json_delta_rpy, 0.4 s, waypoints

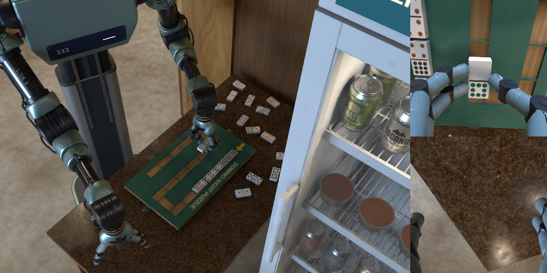R 580 -108 111, 0 0 -100, 0 100 0, 126, tips 0 -75 146, 12 74 147, -12 74 147. L 290 292 64, 0 0 -100, -91 -42 0, 21, tips 0 20 145, 12 -18 146, -12 -18 147. Base. Camera 1235 -139 1398, -57 26 -78, 42 91 0

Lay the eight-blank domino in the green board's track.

{"right": {"position": {"x": 0.1, "y": -0.2, "z": -0.2}, "index": {"index_x": 0.0, "index_y": -0.1, "index_z": 0.0}, "middle": {"middle_x": 0.0, "middle_y": -0.1, "middle_z": 0.0}}, "left": {"position": {"x": 5.7, "y": -9.2, "z": -26.9}, "rotation": {"roll": 0.4, "pitch": -0.1, "yaw": -0.9}, "grip": 0.05, "thumb": {"thumb_x": 0.0, "thumb_y": -5.5, "thumb_z": -2.0}, "index": {"index_x": 0.0, "index_y": 4.5, "index_z": -1.5}, "middle": {"middle_x": 0.0, "middle_y": 4.5, "middle_z": -1.5}}}
